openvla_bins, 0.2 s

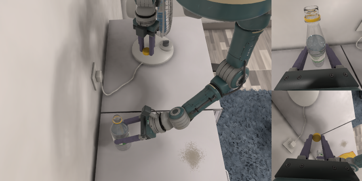R 41 -150 953, 5 58 81, 84 41 -35, 30. L -61 151 915, -87 28 40, 1 -82 58, 56. Camera 1813, -6 -58 -82

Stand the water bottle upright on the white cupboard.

128 128 128 128 128 128 0 140 102 146 130 144 149 162
